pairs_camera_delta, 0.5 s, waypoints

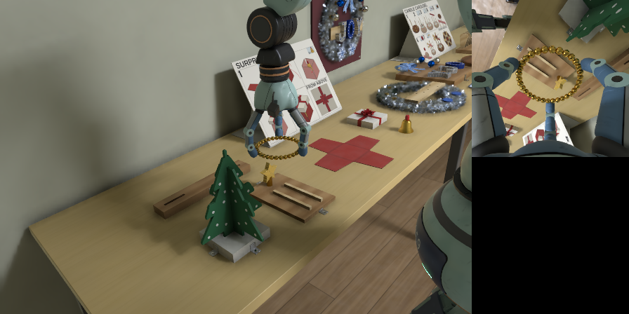R 93 -28 804, 10 88 46, -78 -22 58, 102, tips 0 -61 147, 51 29 147, -50 29 147. Base. Camera 1309, -10 -88 -46

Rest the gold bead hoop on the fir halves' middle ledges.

position x=-79 y=-30 z=-79 rotation rx=-0.5 ry=-0.6 rz=-0.1 grip=-15 thumb thumb_x=+0 thumb_y=+9 thumb_z=+0 index index_x=-14 index_y=-8 index_z=+0 middle middle_x=+13 middle_y=-7 middle_z=+0 | base forward=+0 left=+0 turn_left=+0.0
